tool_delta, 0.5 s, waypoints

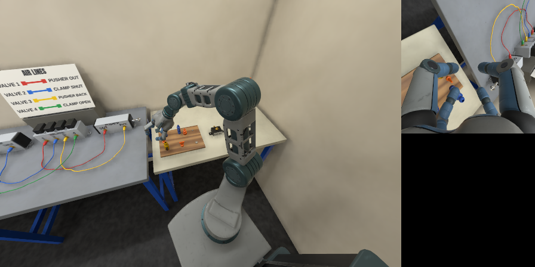R -248 537 500, -58 81 5, -43 -36 83, 61, tips 0 -39 158, 41 0 158, 0 41 158, -41 0 158. Base. Camera 742, 0 74 67, 100 0 0

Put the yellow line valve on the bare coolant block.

R468506534517470475497t500500500i498500500m500498500r502500500 B500500500
